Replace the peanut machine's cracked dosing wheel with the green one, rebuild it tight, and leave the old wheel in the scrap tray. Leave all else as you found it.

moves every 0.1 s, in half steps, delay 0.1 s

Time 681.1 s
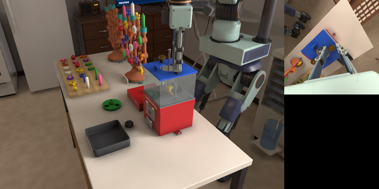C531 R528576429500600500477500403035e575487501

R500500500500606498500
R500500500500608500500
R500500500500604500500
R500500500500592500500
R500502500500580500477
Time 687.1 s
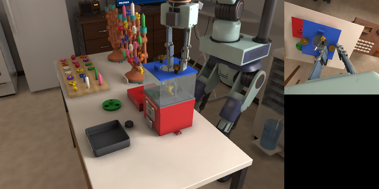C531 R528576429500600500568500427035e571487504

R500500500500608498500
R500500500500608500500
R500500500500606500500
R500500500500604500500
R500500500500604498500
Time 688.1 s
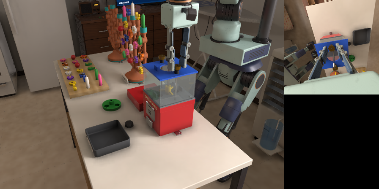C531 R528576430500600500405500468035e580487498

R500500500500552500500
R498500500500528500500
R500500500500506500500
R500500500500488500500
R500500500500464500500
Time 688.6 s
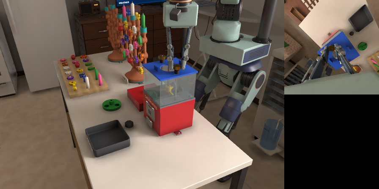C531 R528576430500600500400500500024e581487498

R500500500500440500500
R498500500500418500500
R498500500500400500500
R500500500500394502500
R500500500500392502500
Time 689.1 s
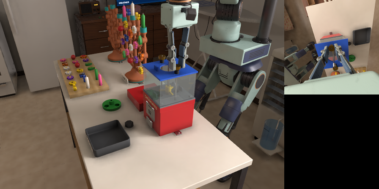C531 R528576429501600500424501435024e577487500

R500500500500392502500
R498500500500392500500
R498500500500394500500
R498500500500392500500
R500500500500394500500
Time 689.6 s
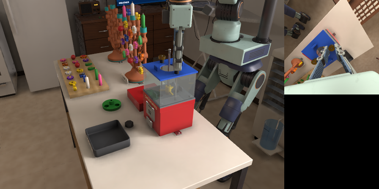C531 R528576429500600500516500401024e572487503

R498500500500392500500
R498500500500392502500
R498500500500392502500
R498500500500392502500
R498500502500392500500
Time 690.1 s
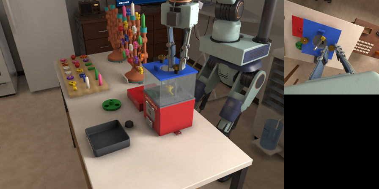C531 R528576429500600500592500462024e568487506

R498500502500392502500
R498500502500390502500
R498500502500390502500
R498500502500392502500
R498500502500394502500
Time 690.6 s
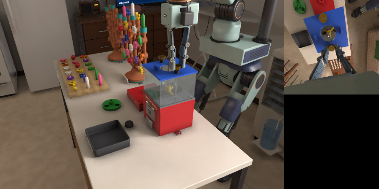C531 R528576429501600500581499559024e562489508

R498500502500392502500e473508513
R498500502500392502500
R498500502500394500500
R498500502500392500500
R498500502500394500500
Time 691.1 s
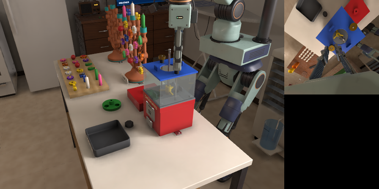C531 R528576429501600500492500600024e556491511

R498500502500404500500
R498500502498420500500
R498500502498452500500
hold
hold
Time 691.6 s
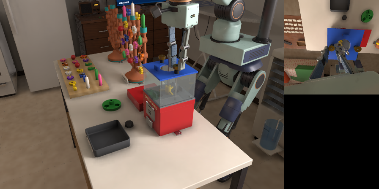C531 R528576429500600500431500572024e553493513

hold
R498500502500506500511
R498500502500514500500
R498500500500536500500
R502500498500560500500
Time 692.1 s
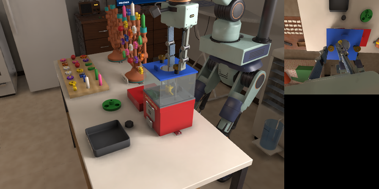C531 R527576430500600500441500580035e553492513

R502500498500582500500
R502500500500596498500
R500500500500606498500
R500500500500606500500
R500500500500606500500
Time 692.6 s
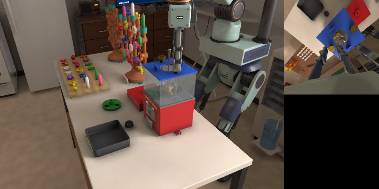C531 R528576429501600500526500596035e559490510

R500500500500606500500
R500500500500606500500
R502500500500606500500
R500500500500606498500
R500500500500606498500
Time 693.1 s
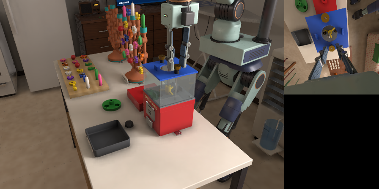C531 R528576430501600500596499529035e565488507

R500498500500604500500
R500498500500604500500
R500500500500606500500
R500502500500606498500
R500500500500606498500
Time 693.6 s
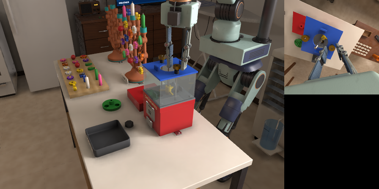C531 R528576430501600500576500435035e570487505

R500500500500606500500
R500500498500604500500
R500500500500604500500
R500500500500604498500
R502500500500608498500
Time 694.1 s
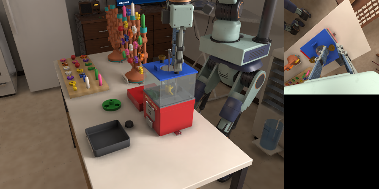C531 R528576429500600500486500401035e574487502

R500500500500606500500
R500500500500606500500
R500500500500608500500
R500500500500606498500
R500500500500592498500
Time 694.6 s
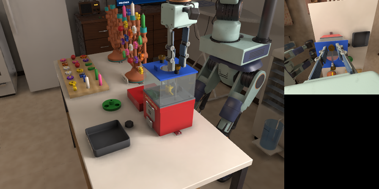C531 R528576429500600500409500459035e579487499

R500500500500580500477
R500500500500552500500
R500500500500526500500
R500500500500506500500
R500500500500488500500
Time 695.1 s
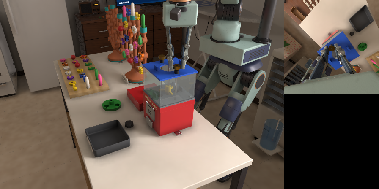C531 R528576429501600500400501501024e581487497

R500500500500464500500
R500500500500440502500
R500500500500416502500
R498500500500400502500
R498500500500394502500
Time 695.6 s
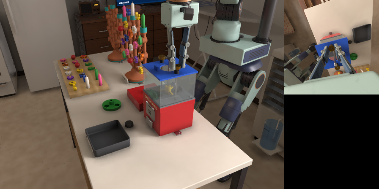C531 R528576429501600500419501441024e578487499

R498500500500394502500
R498500500500394500500
R498500500500392500500
R498500500500392500500
R498500500500394502500
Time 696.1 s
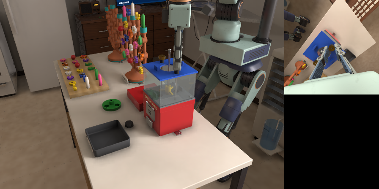C531 R528576429501600501507501400024e573487502

R498500500498392502500
R498500500500390500500
R498500500500392500500e476504515
R498500500500394500500
R498500500500394500500
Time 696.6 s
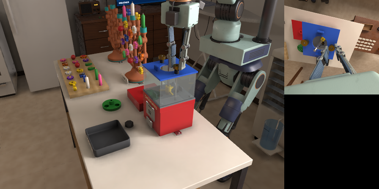C531 R528576429501600500588500453024e568487505

R498500500500392502500
R498500500500392502500
R498500500500392500500
R498500500500394500500
R498500502500394502500
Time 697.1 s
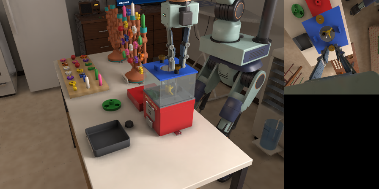C531 R528576429501600500586499551024e563489508

R498500502500394502500
R498500502500394500500
R498500502500394500500
R498500502500392502500
R498500502500392502500
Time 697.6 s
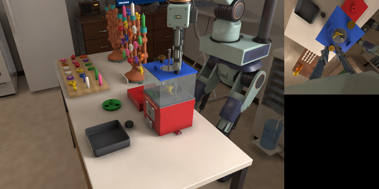C531 R528575429500600501501499600024e558490510

R498500502500396500500
R498500502500404500500
R498500502500420500500
R498500502500454500500
R498500502500484500500
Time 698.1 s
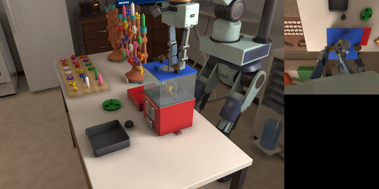C531 R528575429500600500432500573024e553493512

hold
hold
R498500502500506500511
R498500502500514500500
R498500502500536500500
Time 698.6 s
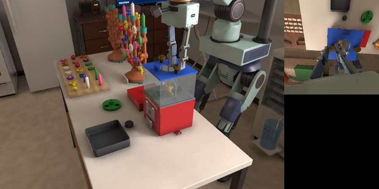C531 R528575430500600500434500575032e553492512

R502502500500560500500
R502500498500582500500
R502500500500598500500
R502500500498604498500
R502500500500606498500
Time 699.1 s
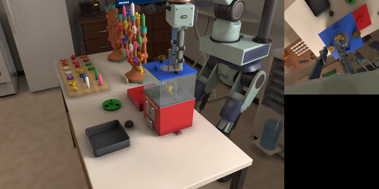C531 R528576429500600500505500600035e558490511

R498500500500608500500e515494492
R500500498500608500500
R500500500500608500500
R500498500500604500500
R500500500500606498500
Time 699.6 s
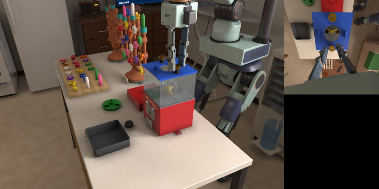C531 R528575429500600500588500548035e563488508

R500500500500608498500
R500500500500606500500
R502500500500606500500
R502500500500606500500
R500500500500608498500
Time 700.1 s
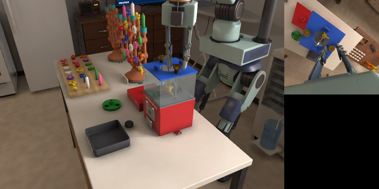C531 R528576430500600500587500451035e569487505

R500500500500606498500
R498500500500606500500
R500500498500606500500
R502500500500604500500
R500500500500608500500
